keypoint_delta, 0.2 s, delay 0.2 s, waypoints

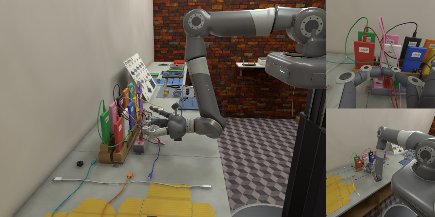R -85 428 950, -99 8 15, 15 -6 99, 0, tips 0 -10 158, 30 127 155, 0 10 160, -30 124 158. Base. Camera 1338, 0 34 94, 100 1 0

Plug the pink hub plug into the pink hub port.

R477516495500498508501498508t500505496i500500500m500490494r500502497 B500500500
